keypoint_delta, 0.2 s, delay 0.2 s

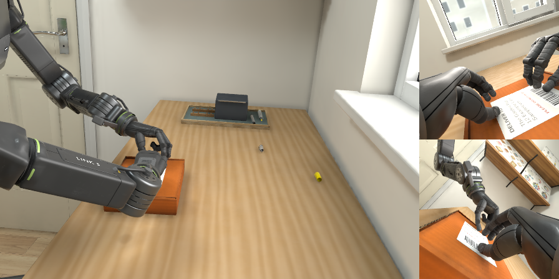R -120 388 783, 1 74 67, 2 -67 74, 14, tips 15 29 104, 20 55 106, 6 55 105, -8 34 56, -18 33 50. L -109 387 876, 37 80 -48, -90 43 2, 17, tips 12 -25 104, 20 -54 105, 5 -54 105, -8 -34 56, -18 -33 50. Base. Camera 443, 2 35 94, 100 -5 0

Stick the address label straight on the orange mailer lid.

R512502516500507492500493508t496489501i500501500r500500500l500500499 L501505501491505502511496501t492511501i500500500m500500500r500500500l500500500 B500500500
